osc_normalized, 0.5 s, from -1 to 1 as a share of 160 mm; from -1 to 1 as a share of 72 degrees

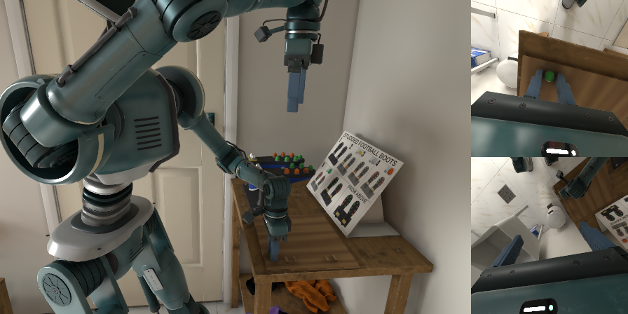R 413 52 487, 0 0 -100, 0 100 0, 110. L 370 174 24, 0 0 -100, -39 92 0, 28. Base. Camera 475 -613 583, -26 91 -32, 96 28 2

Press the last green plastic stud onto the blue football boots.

[0.000, 0.000, 0.000, 0.000, 0.000, 0.000, -1.00, 0.000, 0.000, -0.002, 0.000, 0.000, 0.000, 1.00, 0.000, 0.000, 0.000]
